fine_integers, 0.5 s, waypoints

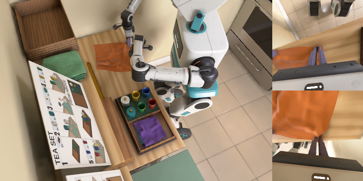R 388 -307 14, -4 -1 -100, 15 -99 0, 9. L 366 -100 14, 10 1 -99, -16 99 -1, 9. Base. Camera 437 776 1230, -6 -49 -87, -100 7 3
38789,-30703,1364,31276,2285,-680,881,36636,-9973,1444,-2386,30279,-8,911,0,0,0

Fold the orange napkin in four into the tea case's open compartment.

38746,-30940,977,31272,2328,-820,581,36656,-9778,1137,-2409,30238,86,611,-1,2,-4
